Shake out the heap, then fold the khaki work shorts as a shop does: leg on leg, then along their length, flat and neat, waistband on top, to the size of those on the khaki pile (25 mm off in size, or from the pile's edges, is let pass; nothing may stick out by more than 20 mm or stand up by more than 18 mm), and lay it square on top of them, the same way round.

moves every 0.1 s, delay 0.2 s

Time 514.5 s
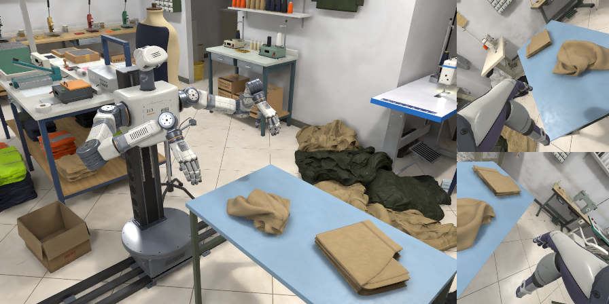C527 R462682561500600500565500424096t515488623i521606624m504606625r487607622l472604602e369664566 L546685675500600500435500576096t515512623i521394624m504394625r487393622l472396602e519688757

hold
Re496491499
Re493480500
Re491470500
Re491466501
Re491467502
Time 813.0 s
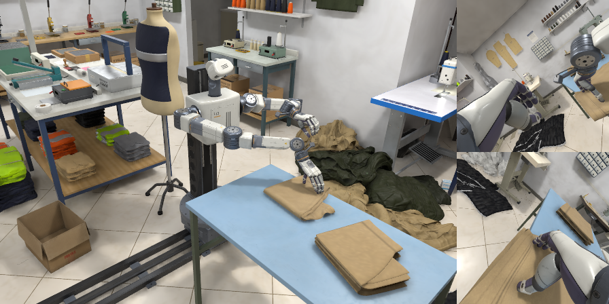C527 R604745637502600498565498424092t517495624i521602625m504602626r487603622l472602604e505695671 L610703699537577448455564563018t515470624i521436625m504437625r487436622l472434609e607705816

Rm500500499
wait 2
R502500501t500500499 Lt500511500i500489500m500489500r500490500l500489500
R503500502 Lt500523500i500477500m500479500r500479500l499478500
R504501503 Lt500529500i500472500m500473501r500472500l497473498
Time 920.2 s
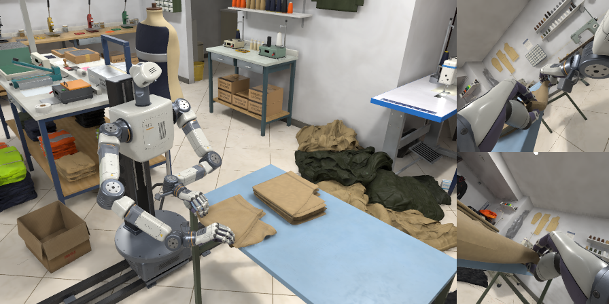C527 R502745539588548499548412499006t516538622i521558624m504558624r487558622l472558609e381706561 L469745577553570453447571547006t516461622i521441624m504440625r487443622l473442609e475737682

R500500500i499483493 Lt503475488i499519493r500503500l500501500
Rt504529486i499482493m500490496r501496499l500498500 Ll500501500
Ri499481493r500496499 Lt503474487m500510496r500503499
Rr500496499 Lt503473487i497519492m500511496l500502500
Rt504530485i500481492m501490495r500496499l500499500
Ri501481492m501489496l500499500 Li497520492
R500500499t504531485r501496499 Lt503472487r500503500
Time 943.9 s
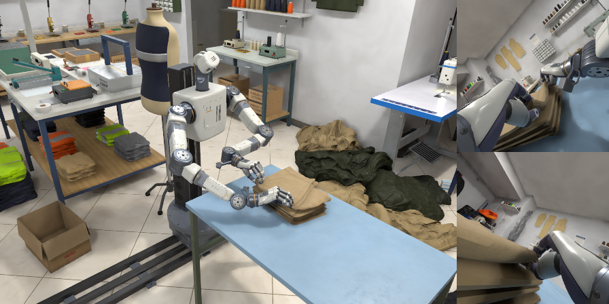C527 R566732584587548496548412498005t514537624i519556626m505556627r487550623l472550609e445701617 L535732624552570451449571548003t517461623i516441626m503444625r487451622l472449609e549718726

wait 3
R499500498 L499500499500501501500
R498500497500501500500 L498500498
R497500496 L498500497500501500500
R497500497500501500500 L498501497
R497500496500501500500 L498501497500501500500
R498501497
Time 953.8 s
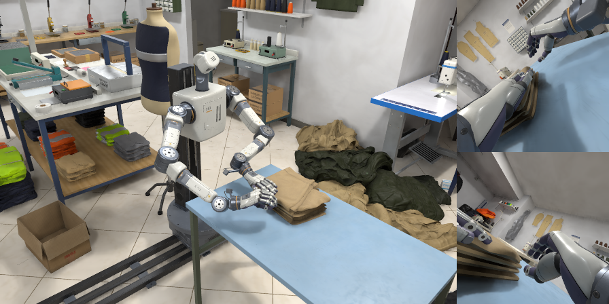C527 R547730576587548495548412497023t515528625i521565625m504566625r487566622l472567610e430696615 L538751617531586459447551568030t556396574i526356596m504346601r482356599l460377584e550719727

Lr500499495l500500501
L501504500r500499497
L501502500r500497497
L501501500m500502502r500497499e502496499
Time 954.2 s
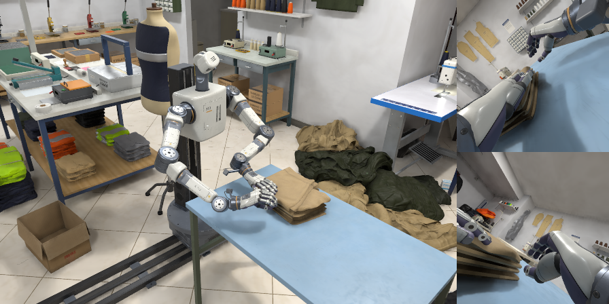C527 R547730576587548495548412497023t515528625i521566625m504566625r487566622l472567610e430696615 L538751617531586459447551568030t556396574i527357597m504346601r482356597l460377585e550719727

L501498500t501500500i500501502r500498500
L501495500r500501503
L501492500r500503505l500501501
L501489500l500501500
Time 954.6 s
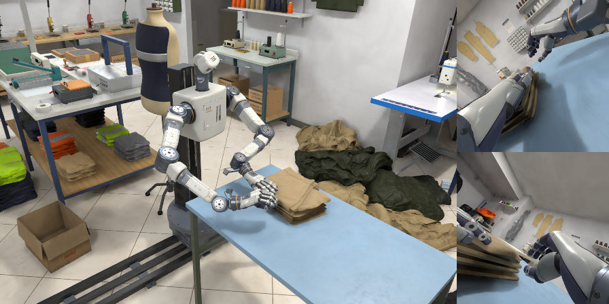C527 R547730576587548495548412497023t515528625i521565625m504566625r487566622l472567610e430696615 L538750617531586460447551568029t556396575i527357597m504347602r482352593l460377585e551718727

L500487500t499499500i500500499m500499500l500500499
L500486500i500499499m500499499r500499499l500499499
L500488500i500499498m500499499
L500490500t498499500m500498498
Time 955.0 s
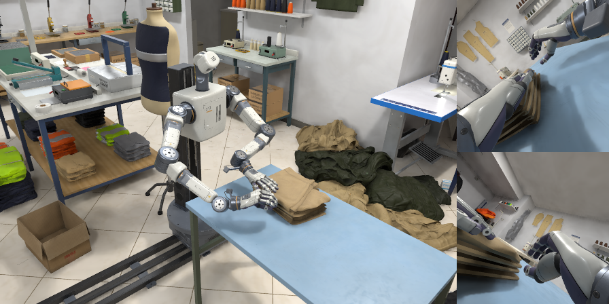C527 R547730576587548495548412497023t515528625i521565625m504566625r487566622l472567610e430696615 L538747617530587460447550568029t557397575i527358599m504347603r482355597l460378586e552716727

L500492500t500500499m500497497
L500494500t501500500
Lt501500500m500498497
L500499500m500499499
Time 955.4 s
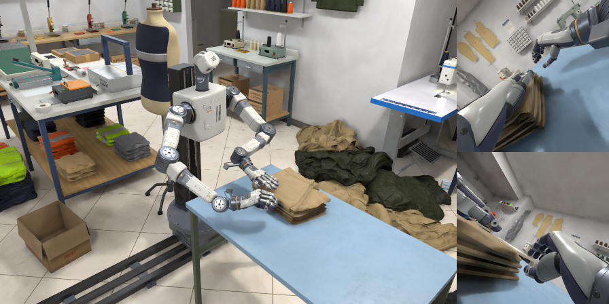C527 R547730576587548495548412497023t515528625i521565625m504566625r487566622l472567610e430696615 L538742617530587460447550568029t555396574i527357597m504347603r482353596l460377585e553715727

Lm500501500
Lt499500500
Lt501500500m500501501
Rt503502500i500503501 Lt499500500
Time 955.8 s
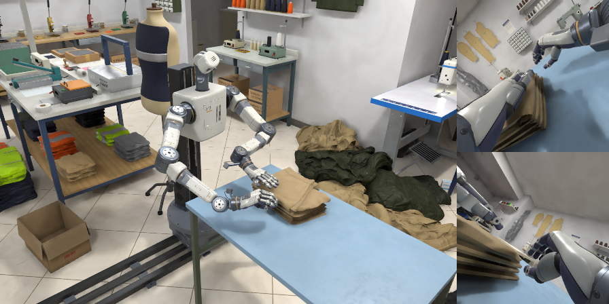C527 R547730576587548495548412497023t515528625i521565625m504566625r487566622l472567610e430696615 L538742617530587460447550569030t556396574i527357597m504345601r482353596l460377585e553715726

Rt525513497i501519501m500511503r500505501l500501500 Lt500500501
Rt545531486i503549493m500542504r499522503l497510500 Lt499500500
Rt547548470i504562481m500570490r497550496l493524497
Rt524557458i504555473m500567479r496562484l490541486
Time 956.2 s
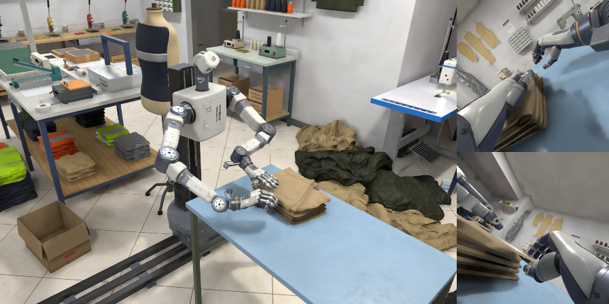C527 R547730576587548495548412497023t517529625i521567626m504566625r487566622l472567610e430696615 L538742617530587460447550569030t556396574i527357597m504346602r482353596l460377585e553715726

Rt496549461i502528482m501541479r497549479l491539482
Rt487530475i501511491m501516488r498530479l495528483
Rt492510492i501506494m500510490r499514488
Rt495503499i501504495m500507493r499508493l500505495
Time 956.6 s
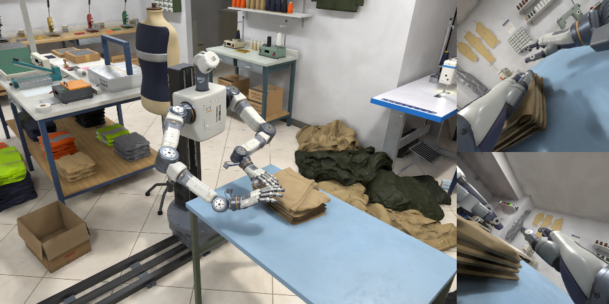C527 R547730576587548495548412497035t568591584i526638603m504643612r483630611l462607599e430696615 L538742617530587460447550569030t555396574i527357597m504346602r482353596l460377585e553715726

R501500500500500501500t497501500i500501498r500503497 L502499501e503495499
R502500501500500503500t497501500i500501498l500502497 L507498502e508491502
R504501503500499505500t499501500i500501499r500502497 L514497505501500500500e513490505
R505501505500498508500t500501500r500502497 L520497507e515493510
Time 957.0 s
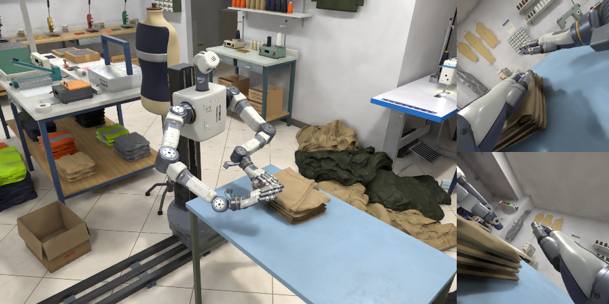C527 R547730576587549495548413497030t557603575i527643598m504653602r482645598l461619590e430696615 L538742617530587460447550569030t555396574i527357597m504346602r482353596l460377585e553714726

R507503507500497511500l499503496 L526496510e518495514
R509503509501497514500 L532495512501500501500
R511505510501497515500t501500500 L537495514
R511505510501496516500t500500499 L538496515502500501500
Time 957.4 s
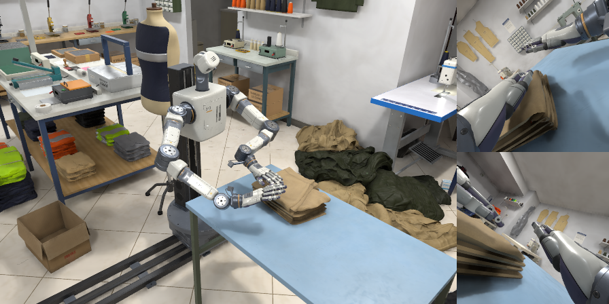C527 R548731577582556497556417498030t556604575i527644597m504654602r483643600l461619590e431693614 L545741620530587461447549569030t555396574i527357597m504346602r482353596l460377585e558711729

R510507509500496515500 L538497515501500501500
R510507509500497514500t500501500 L538499514501500501500e520493522
R510508510500497512500t498501500 L539500515501500501500e519492522
R511508510499497510500 L539501514e517492522
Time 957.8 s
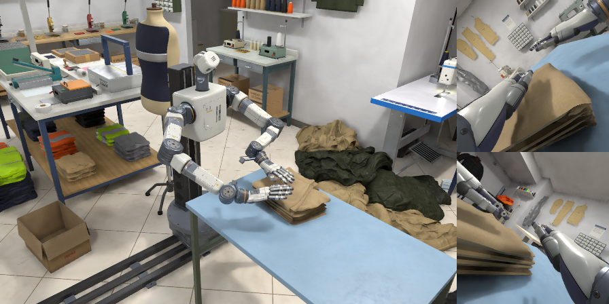C527 R551733581571570500570429500031t557603574i527644597m504654602r483642601l461620589e436684613 L557739625529588462447548570030t555396574i527357597m504346602r482353596l460377585e566710738

R510509510499497508500 L539501515501500501500
R510511510499497508500 L539503515501500501500
R510511510500497507500 L537504514502500501500
R509510508500497506500 L532504512
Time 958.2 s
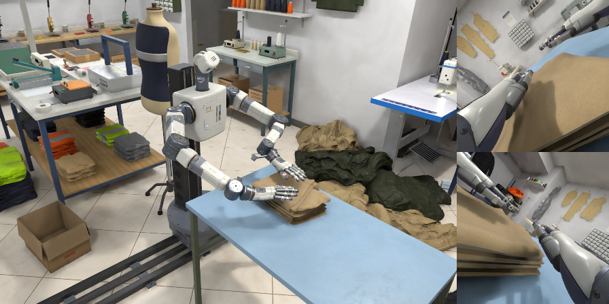C527 R555736585560580502580440504030t555604574i527644597m504654602r483642601l461620589e442679613 L572739630528589463446546570030t555396574i527357597m504346602r482353596l460377585e573707746

R507508507500498505500 L525503509501500501500
R505506505500499504500 L519502507
R503504503500499503500 L513503505
R502504502 L507503503
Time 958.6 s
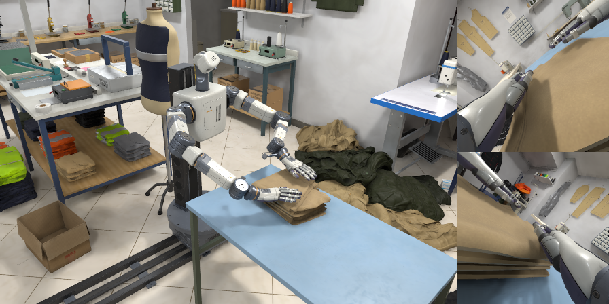C527 R558741588552585504585448507030t555604574i527644597m504654602r483642601l461620589e448677614 L586740636527590465446544571030t555396574i527357597m504346602r482353596l460377585e576706753

R501504501 L502504501
R500506500 L500505500
R499507500 L499507500e500500499
R500508500 L499509500
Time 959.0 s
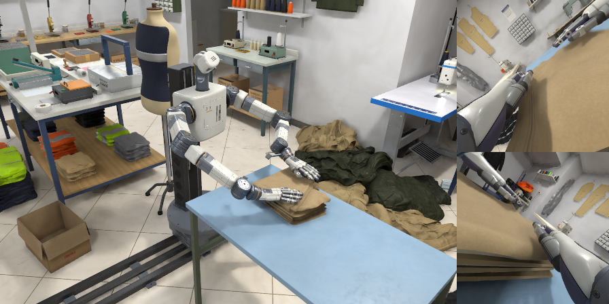C527 R559742589549587505586450508030t555604574i527644597m504654602r483642601l461620589e451676615 L589741637526590465445544571030t555396574i527357597m504346602r482353596l460377585e577706754

R500508500 L500509500
R500509500 L500510500
R500510500 L500510500
R500510500 L500510500
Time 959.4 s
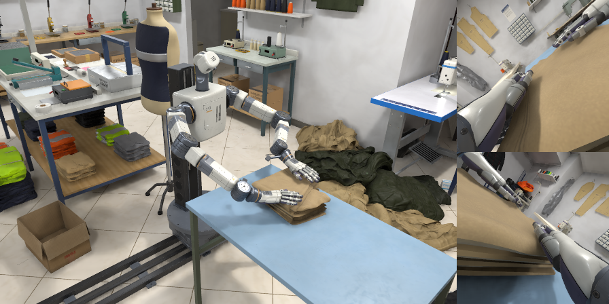C527 R559745589549587505586450508030t555604574i527644597m504654602r483642601l461620589e451678615 L589744637526590465446544571030t555396574i527357597m504346602r482353596l460377585e577707754

R500509500 L500509500
R500508500 L500508500
R500506500 L500507500
R500506500t501499501 L500506500
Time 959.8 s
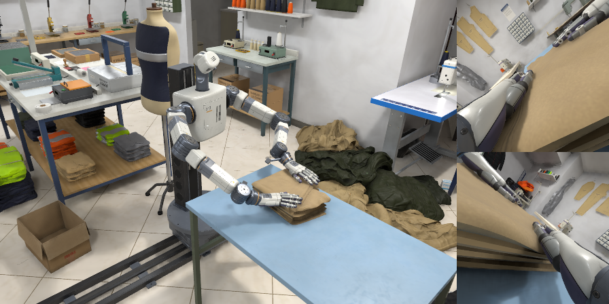C527 R559749589549587505586450508030t555604574i527644597m504654602r483642601l461620589e452681615 L589748637526590465445544571030t555396574i527357596m504346602r482353596l460377585e576709754

Rr499503496l499503496 L500505500t501500500
Rr499504495l499504495 Lt501500501i500500501
R500505500r499504494l499504494
Rr499504494l499504494
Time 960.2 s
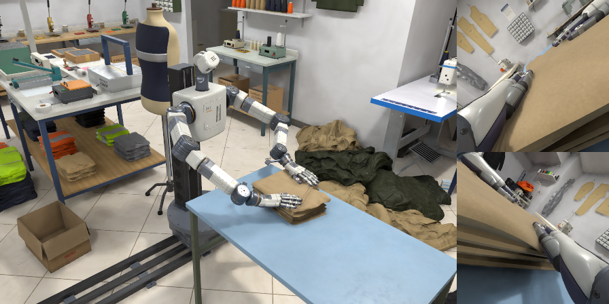C527 R559750589550586505586450508030t555604574i527644597m504654602r483643600l461620589e452682615 L589750637526590465445544571029t555396574i527356596m504346602r482353596l460377585e575710754

Rr499503494l500503496 Lt501501501
Rr500503494l500502498 Lt499500501i500501501
Rr500504493l500501499
Rt502499501r500502497l499501498 Lt501501501i500501501
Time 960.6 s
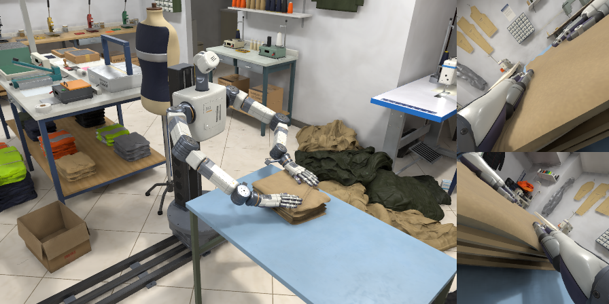C527 R559750589550587505586450508030t555604574i527644597m504654602r482645597l460623586e452682615 L589750637526590464445544571030t557396574i527356596m504346602r482353596l460377585e575710754

Rr500501498 Li500501501
hold
Rr500501498l500501499 Lt500501502
Rt501499501r500501498l500502498 Lt498500502
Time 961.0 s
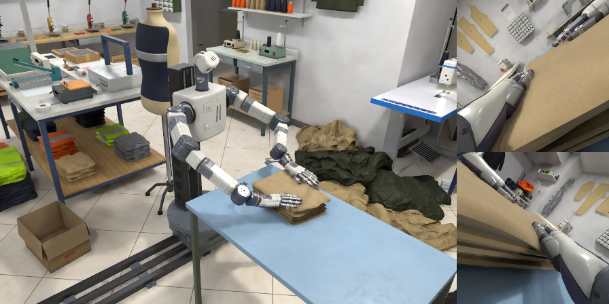C527 R559750590550587505586450508030t556604574i527644597m504654602r482645598l460622586e452682615 L589750637526590464445544571030t557396574i527356597m504346602r482353596l460377585e575710754

R500501499l500501498 L501500500
R500497499t500499501r500502496l500502498 L501496500
R499491500 L501490500
R498485500r499503495l500501498 L500483501t499500500
R495481499r499502497l500501498 L496477504499500499500e506489504
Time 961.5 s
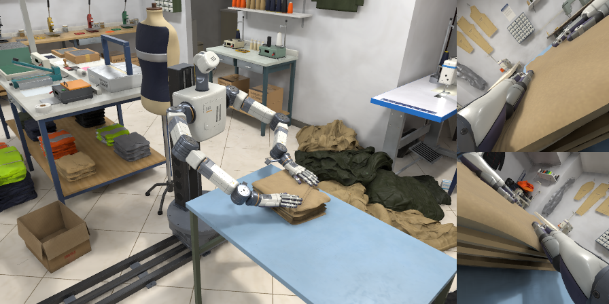C527 R559749589550587505586450508030t557603575i527644597m504654602r483643600l460622586e452682615 L589749637526590465445544571030t556396575i527357597m504346602r482353596l460377585e576710754

R490481498t500501500 L491475508498500498500t500500499e507490507
R484486497r500502497l499502498 L485479512497500498500t501500499i500500499e506495510
R479492497 L479486514497500498500e503502511
R474496496r500503497 L475491516497500497500e502505511
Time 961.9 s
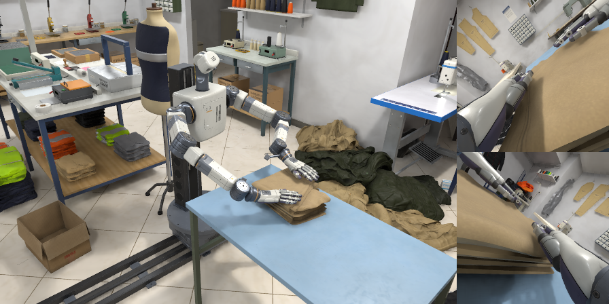C527 R557744589549587505586450508031t557603575i527644597m504654602r482643600l461622587e449677615 L588742639527589464446545571030t554396575i527357597m504346602r482353596l460377585e578707756

R473498496l500501499 L473493516497500497500i500499500e501507510
R472499495r500503497 L473495515497500498500e500508508
R472499495r500502497 L473496515497500498500e499508507
R472499495e472501499 L472497515497500498500e498508505
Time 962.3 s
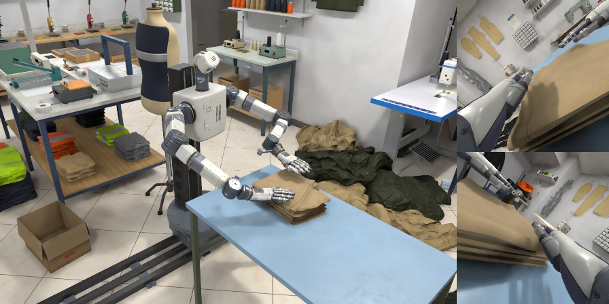C527 R548741588550587505586450508030t556604575i527644597m504654602r482645598l460624584e440674613 L579737644531586460448550569030t555396574i527357596m504346602r482353596l460377585e579708760

R471500495e471505500 L471497515497500497500e497509504
R470500494500501499500r500501498 L471499513496500497500e496510502
R469501494500502497500r500501498 L471500512496500497500
R469501494500503496500r500502497 L471500511495500497500
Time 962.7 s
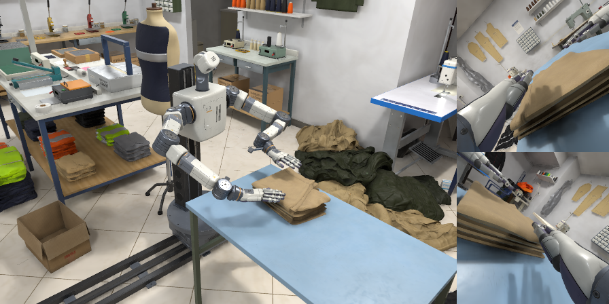C527 R538741586550587505586450508030t556604575i527644597m504654602r482644599l460624584e430674613 L568735650533584456449555566030t555396574i527356597m504346602r482353596l460377585e578711762

R468502494501503495500r500502497 L471500511495500497500
R468503494501502496500 L472500509496500496500
R468504493500502496500 L472500509496500496500e493510494
R469504493500502496500 L472500507496500496500e492509492
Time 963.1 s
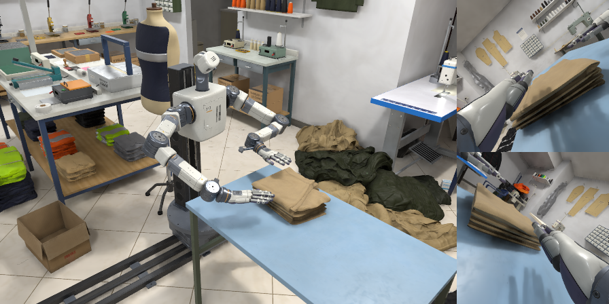C527 R526741583554584503584446505030t556604575i527644597m504654602r483642601l460624584e418677614 L558735654536579451452561563030t555396574i527356597m504346602r482353596l460377585e576716762

R469505493500503496500 L472501507496501497500e491510492
R473504494500502496500 L476501505496500497500e491510492
R476505495500502497500 L479500504496500497500
R482503495500502497500 L484500502
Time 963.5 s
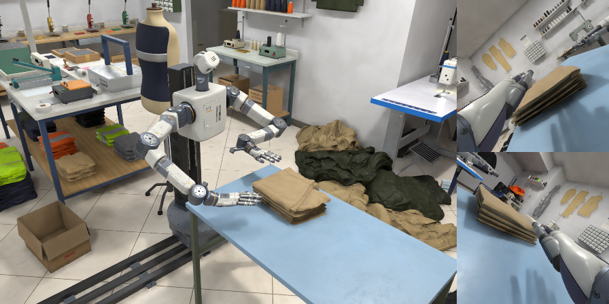C527 R514742581558581502581442503030t556604575i527644597m504654602r483642601l460624584e407680616 L547735657540574447455567559030t555396574i527356597m504346602r482353596l460377585e572720760

R486503497 L488501502498500499500
R492502498 L493500501
hold
hold
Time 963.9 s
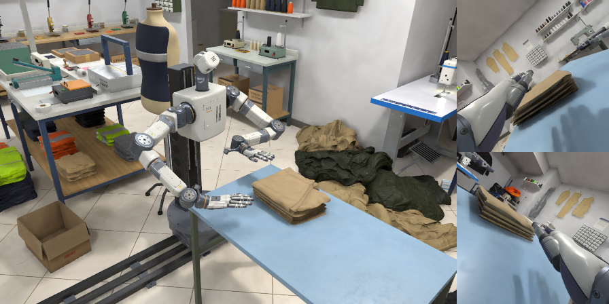C527 R507743579561579500579439501030t556604575i527644597m504654602r483642601l460624584e402681618 L540735658542571444457570557030t555396574i527356597m504346602r482353596l460377585e570723757

hold
Lt505506502i498509509m500508508r501506507l502505506
Lt505506503i497506507m500512512r503511512l504504505
Lt505507502i497506507m499512511r503511511l504503504
Lt511508501i498512509m499513510r502512511l501507506
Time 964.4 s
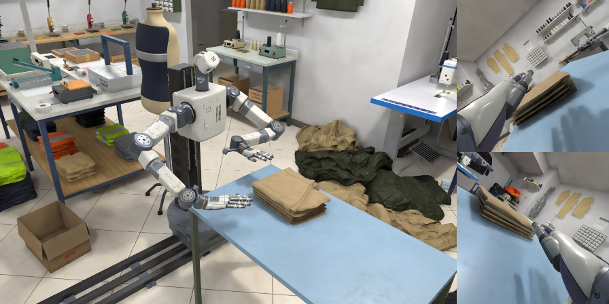C527 R506744579561579500579439501030t556604575i527644597m504654602r483642601l460624584e401681618 L540735658542571443457571556029t556397575i526358599m504348603r482354597l460378586e569724757

Lt513509501i500512510m498514509r499513510l495511509
Lt516511500i503513509m497514509r497513509l494511508
Lt514513501i502513508m498515508r498514508l494512507
Lt512515504i501514507m499515507r500514507l495513506
